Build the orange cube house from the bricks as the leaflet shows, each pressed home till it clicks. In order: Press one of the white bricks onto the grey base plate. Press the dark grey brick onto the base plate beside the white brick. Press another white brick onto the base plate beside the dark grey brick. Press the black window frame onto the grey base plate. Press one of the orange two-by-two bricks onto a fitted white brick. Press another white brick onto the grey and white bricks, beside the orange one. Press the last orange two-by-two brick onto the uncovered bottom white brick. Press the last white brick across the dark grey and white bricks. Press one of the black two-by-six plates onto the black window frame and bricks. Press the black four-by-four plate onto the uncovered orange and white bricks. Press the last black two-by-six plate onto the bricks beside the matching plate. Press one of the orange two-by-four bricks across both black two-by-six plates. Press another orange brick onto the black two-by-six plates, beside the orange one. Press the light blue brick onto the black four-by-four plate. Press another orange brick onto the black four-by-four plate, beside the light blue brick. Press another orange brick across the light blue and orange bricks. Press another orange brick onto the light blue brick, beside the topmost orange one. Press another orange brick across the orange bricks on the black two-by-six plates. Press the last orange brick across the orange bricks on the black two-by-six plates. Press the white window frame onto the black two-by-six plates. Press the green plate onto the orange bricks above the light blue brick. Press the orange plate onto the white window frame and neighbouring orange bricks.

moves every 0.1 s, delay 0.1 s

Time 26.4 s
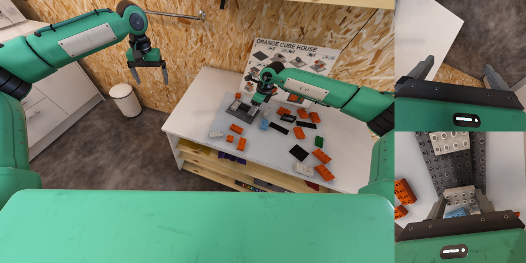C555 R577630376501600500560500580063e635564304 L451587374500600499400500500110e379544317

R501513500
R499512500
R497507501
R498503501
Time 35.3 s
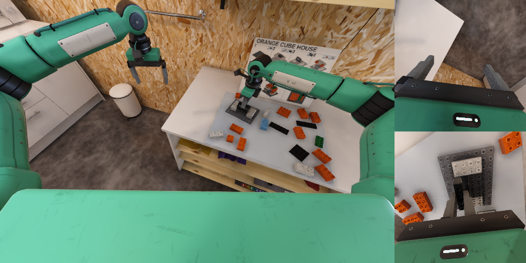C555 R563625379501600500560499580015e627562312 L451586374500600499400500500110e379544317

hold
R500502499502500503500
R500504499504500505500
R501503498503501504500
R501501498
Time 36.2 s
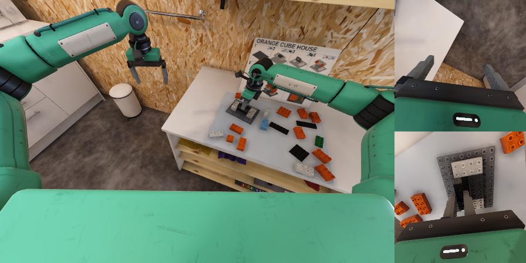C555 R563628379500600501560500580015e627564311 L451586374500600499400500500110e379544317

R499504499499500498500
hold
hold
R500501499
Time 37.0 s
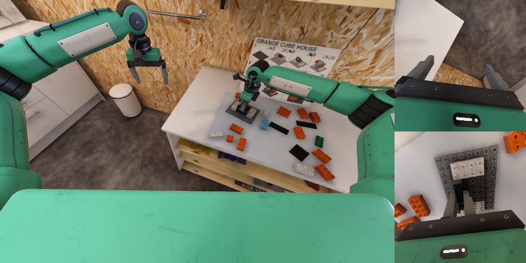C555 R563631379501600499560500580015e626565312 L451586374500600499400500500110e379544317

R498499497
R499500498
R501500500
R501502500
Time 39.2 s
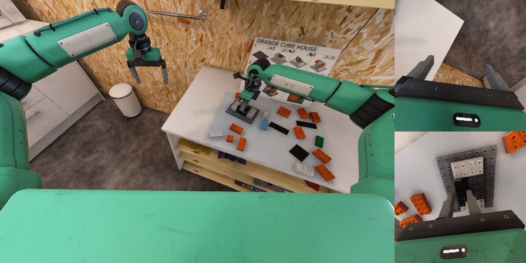C555 R562626378501600500559499581028e628563311 L451586374500600499400500500110e379544317

R480493459500491500500
R477501454500491500506
R476505452499491500500
R475505452499490500506e500501500
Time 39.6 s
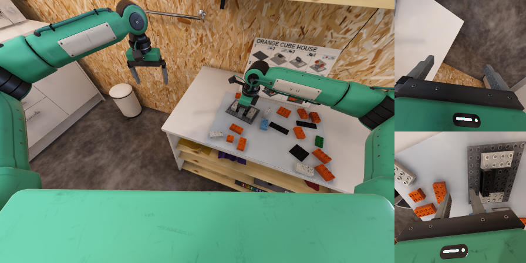C555 R553625360502600500548499588040e630563309 L451586374500600499400500500110e379544317

R476507453500490500500
R477510455500491501500
R482512465499493501500
R489511477499495500500
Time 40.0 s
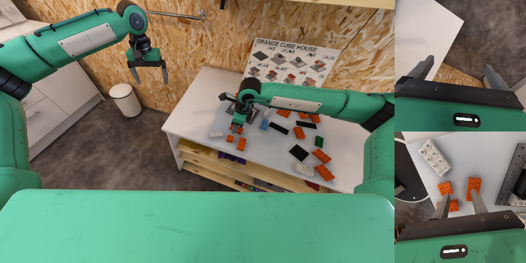C555 R543629340501600501535499594046e630566309 L451587374500600499400500500110e379544317

R495506488
R498501496
hold
R500499499
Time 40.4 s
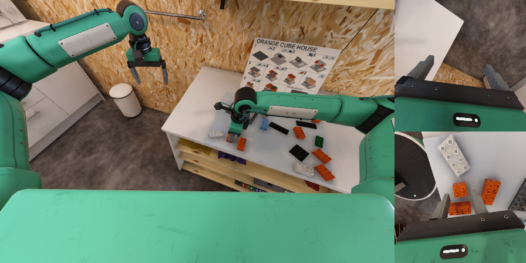C555 R541631336501600500532500595046e629567310 L451587374500600499400500500110e379544317

R500501499
R500511499
R500520500
R500517500
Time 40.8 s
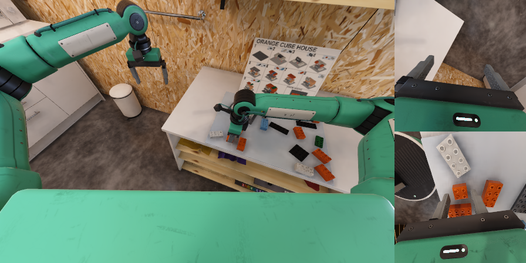C555 R541636336501600500532500595046e629569309 L451587374500600499400500500110e379544317

R500508499
R500502499
hold
R500499499
R500499499500500500460
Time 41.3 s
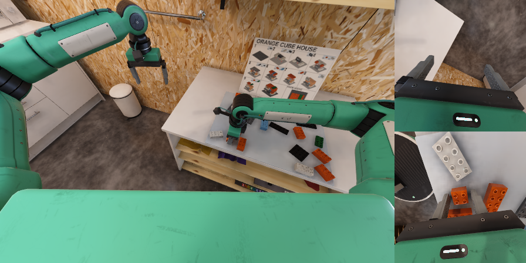C555 R541638336501600500532500595046e628571309 L451587374500600499400500500110e379544317

R500499499500500500460
R500499499500500500460
R500499499500500500490
R500499499500500500490
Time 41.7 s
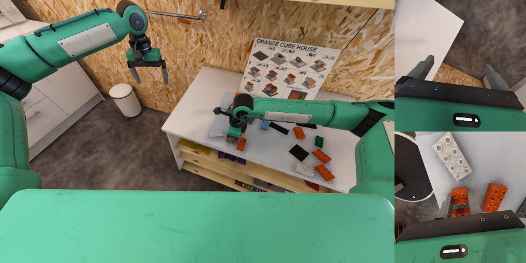C555 R541638336501600500532500595031e628571309 L451587374500600499400500500110e379544317

R500499499500500500490
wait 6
R500487499
R501475502
R505473517501503500500
R509476534500506500500
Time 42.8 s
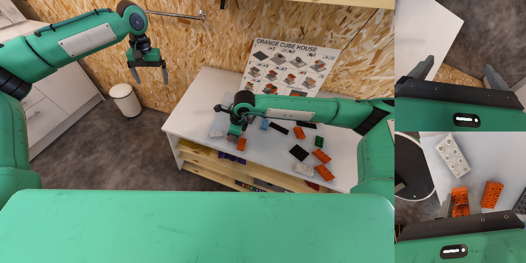C555 R541631337501600500532500595031e629567310 L451587374500600499400500500110e379544317

R512483547500508500500e494488507
R513489553501509500500
R514492555501509500500
R515492556500510500500
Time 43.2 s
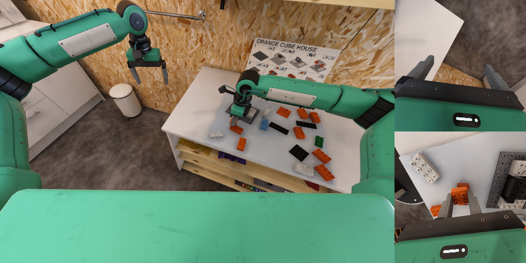C555 R547625359501600499544500590031e626563313 L451587374500600499400500500110e379544317

R514494557501510500500
R513497554501509500500
R511503541501507499500
R507508527501505499500
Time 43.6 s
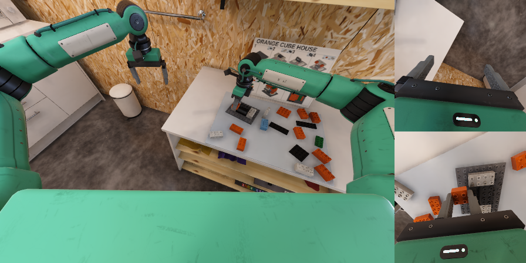C555 R553623383500600499557501582031e618563318 L451587374500600499400500500110e379544317

R503506513
R501502503
hold
hold
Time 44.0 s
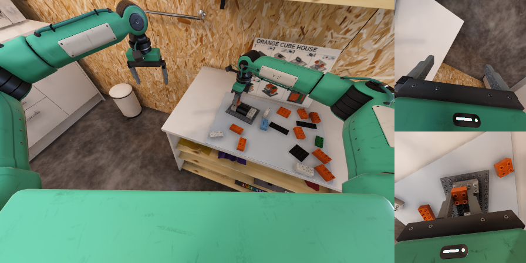C555 R554625388501600499559500581031e616564319 L451587374500600499400500500110e379544317

R500507498
R500513498
R501512498
R502507497
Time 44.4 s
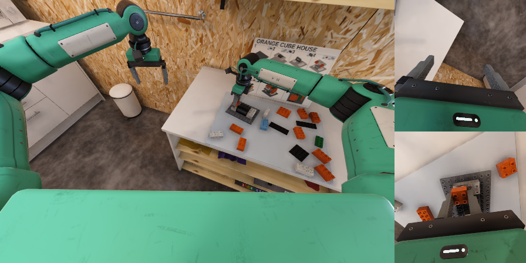C555 R554629388501600499559500581031e616566319 L451587374500600499400500500110e379544317

R502503498
R502501500
R500500499
R498500497
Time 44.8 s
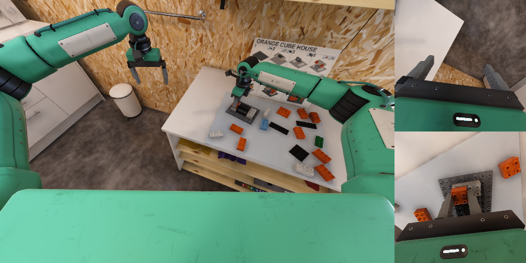C555 R555631388501600499559500581031e617566319 L451587374500600499400500500110e379544317

R499500498
R500500499
R500502500
R500504500
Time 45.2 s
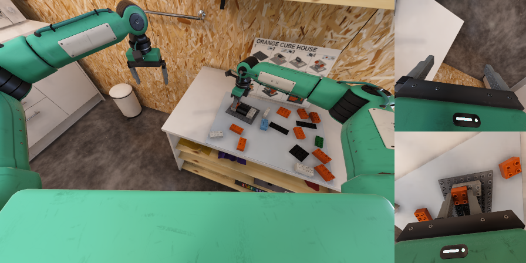C555 R555631387501600499559500581031e617566319 L451587374500600499400500500110e379544317

R501507499
R501510499
R501509499
hold
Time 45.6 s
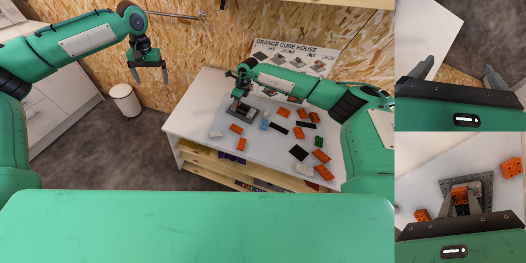C555 R555632388501600500559500581031e617567320 L451587374500600499400500500110e379544318

hold
R500504499500500500500
R500501499500500500513
R500500499
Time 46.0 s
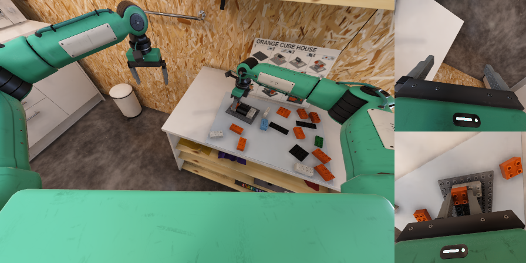C555 R555632388501600500559500581038e616567319 L451587374500600499400500500110e379544318

hold
hold
hold
hold
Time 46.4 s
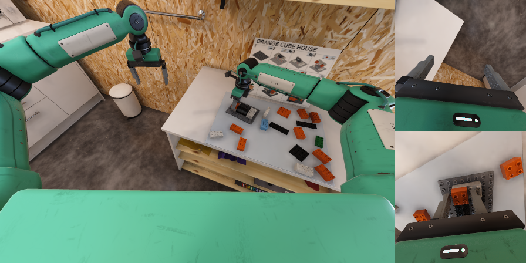C555 R555632387501600500559500581044e617567319 L451587374500600499400500500110e379544317

hold
R500488499
R498479496500501500500
R489479482501509500500
R480484467500517500512e507493496
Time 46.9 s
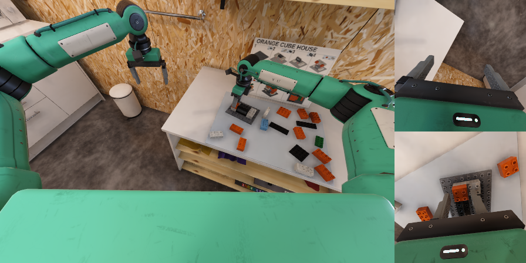C555 R554627386501600500561500579044e618564318 L451587374500600499400500500110e379544317

R472493457500522501500e505497497
R468501452500525501515
R468504450499527500500
R468505450499527500512
